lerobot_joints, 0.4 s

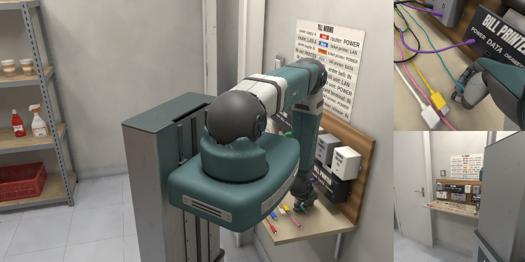R joints -85 82 99 -41 22, 74 499 876, -22 10 -97, 38 92 0, 1, tips 18 34 106, 19 56 108, 6 44 69. Torso joints 936. Base. Camera 341 -522 1664, -53 74 -41, 82 57 -3
{"j1.pos": -85.3, "j2.pos": 82.1, "j3.pos": 99.3, "j4.pos": -40.8, "j5.pos": 22.5, "grip.pos": 1, "thumb_x.pos": 17.9, "thumb_y.pos": 34.3, "thumb_z.pos": 105.8, "index_x.pos": 18.6, "index_y.pos": 56.0, "index_z.pos": 107.9, "middle_x.pos": 6.4, "middle_y.pos": 43.7, "middle_z.pos": 68.6, "t1.pos": 936.2, "forward.pos": 0.0, "left.pos": 0.0, "turn_left.pos": 0.0}

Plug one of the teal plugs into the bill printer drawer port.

{"j1.pos": -86.0, "j2.pos": 81.0, "j3.pos": 98.6, "j4.pos": -36.9, "j5.pos": 6.7, "grip.pos": 0, "thumb_x.pos": 17.8, "thumb_y.pos": 35.4, "thumb_z.pos": 105.5, "index_x.pos": 18.6, "index_y.pos": 54.4, "index_z.pos": 107.4, "middle_x.pos": 6.3, "middle_y.pos": 43.6, "middle_z.pos": 69.1, "t1.pos": 936.2, "forward.pos": 0.1, "left.pos": 0.0, "turn_left.pos": 0.0}
